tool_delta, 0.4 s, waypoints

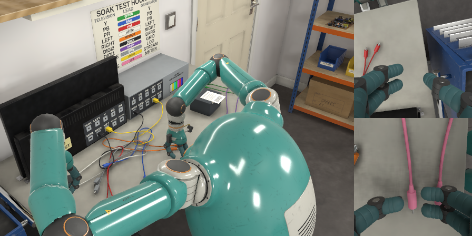R 5 915 1014, 3 99 -13, 70 -11 -70, 20, tips 0 -19 130, 12 17 130, -12 17 131. L -319 716 668, -7 99 10, -80 1 -60, 26, tips 0 22 146, 12 -21 147, -12 -21 147. Base. Camera 1785, 0 57 82, 100 -1 0

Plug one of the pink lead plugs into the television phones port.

R501498519499499500499t500501499i500499501m500499500 L500500500500500500499t500500500i500500500m500500500 B500500500
